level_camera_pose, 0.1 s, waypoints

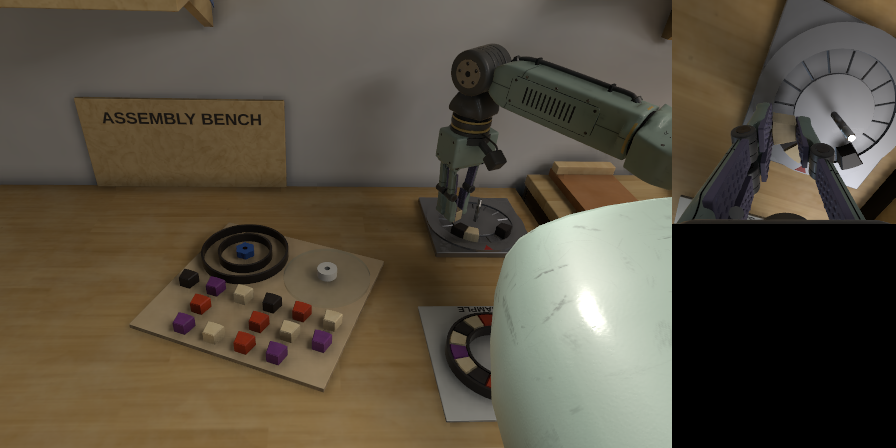R 228 479 763, 0 100 0, 91 0 42, 21. Base. Camera 543, 2 57 82, 100 -3 0
R557620441500600500591500542021 B500500500

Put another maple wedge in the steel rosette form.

R557625441500600500591500542017
